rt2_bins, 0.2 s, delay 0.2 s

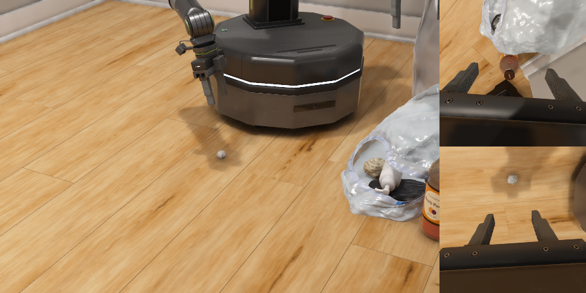R 300 -323 198, 18 17 -97, -71 71 0, 60. L 637 76 479, 11 5 -99, -4 100 5, 110. Camera 1942 -788 943, -85 24 -47, 28 96 -2

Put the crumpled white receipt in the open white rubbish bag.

0 128 128 114 128 128 128 115 128 127 114 128 128 128 0
